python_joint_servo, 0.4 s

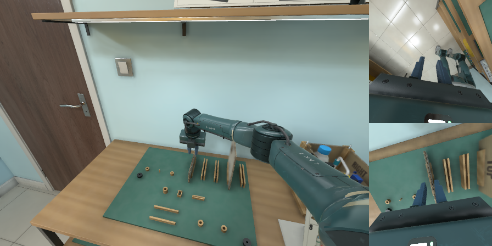R joints 75 30 -83 48 -109 75 58, 639 -316 117, 16 -12 -98, -60 -80 0, 21. L joints 142 82 -115 125 111 -108 44, 308 350 376, 0 1 -100, 0 -100 -1, 31. Torso joints 447. Base. Head -24 30. Camera 112 -37 620, 79 -35 -50, -41 -91 0
right.servo_j([1.310, 0.522, -1.455, 0.845, -1.901, 1.301, 1.006])
right.gripper.move(0.021)
left.servo_j([2.478, 1.438, -1.998, 2.179, 1.939, -1.892, 0.776])
left.gripper.move(0.031)
torso.move(0.447)
base.move(0.000, 0.000, 0.000)
head.move(-0.419, 0.524)

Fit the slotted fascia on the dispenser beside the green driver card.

right.servo_j([1.283, 0.510, -1.460, 0.820, -1.911, 1.261, 1.003])
head.move(-0.417, 0.527)
